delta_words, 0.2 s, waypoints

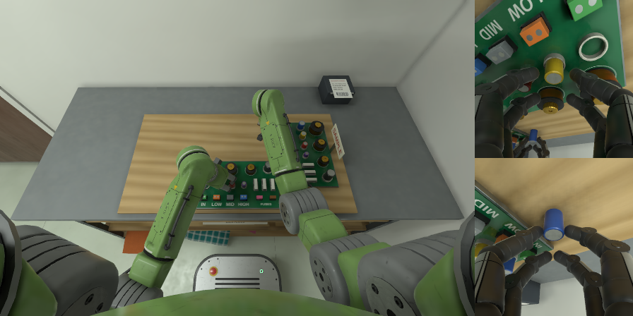R 147 687 536, 23 90 37, -85 0 52, 24, tips 18 -20 147, 18 20 146, -18 7 147, -18 -10 147. L -56 686 310, 17 94 29, -87 0 50, 35, tips 18 26 146, 18 -26 146, -18 -25 147, -18 25 146. Base. Head 0 60. Camera 738, 0 87 50, 100 0 0

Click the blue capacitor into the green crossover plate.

R right 0 tipaway 0 close 1t500500500i500501501m500497500r500505500 L up 1 tipaway 0 close 1t500500500i500500500m500500500r500500500 B500500500 E501500
